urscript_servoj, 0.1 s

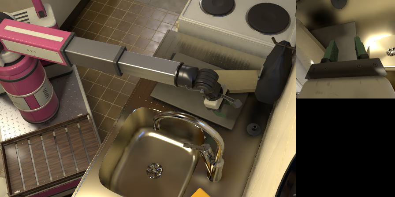R joints -47 97 211 211 5 -73 6, 632 762 877, 22 36 -91, 66 -74 -13, 46. Camera 1270 302 2163, -52 14 -85, 34 94 -6
servoj([-0.8170, 1.7008, 0.211, 0.211, 0.0912, -1.2803, 0.1080])
rq_move(130)

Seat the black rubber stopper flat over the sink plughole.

servoj([-0.8295, 1.6852, 0.229, 0.229, 0.0215, -1.2147, 0.0116])
